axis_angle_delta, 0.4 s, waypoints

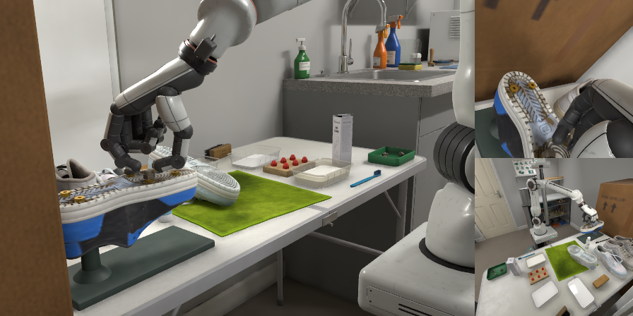R 452 404 864, 2 2 -100, 82 57 3, 8, tips 24 45 154, 25 88 157, 9 61 105, -14 58 94, -30 56 84. Base. Camera -164 844 1072, 66 -71 -24, -73 -68 -3

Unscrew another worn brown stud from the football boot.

position: -0.1 -0.1 0.0; rotation: -0.03 -0.01 -1.00 26.7; gripper: 0.8; thumb: 0.0 -0.1 0.0; index: 0.0 0.0 0.1; middle: 0.0 0.0 0.0; ring: 0.0 0.0 0.0; little: 0.0 0.0 -0.1
base: 0.0 0.0 0.0
